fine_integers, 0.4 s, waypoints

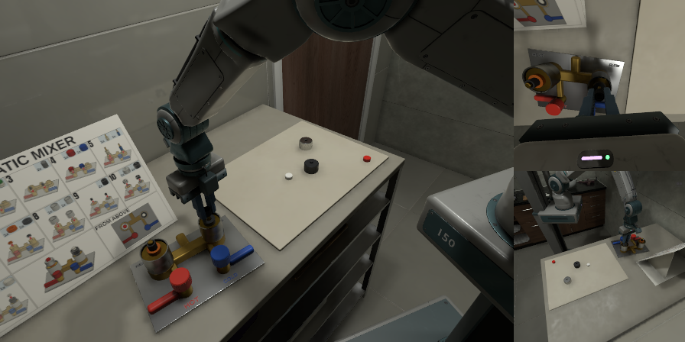R 534 -337 108, 1 0 -100, -89 -46 -1, 17. Base. Camera 542 142 571, -21 -76 -62, -94 32 -8
53420,-33733,10845,-26835,16226,-91,1680,0,0,0

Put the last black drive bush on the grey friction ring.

53406,-33735,9240,-26828,16233,-87,0,-3,-2,-1
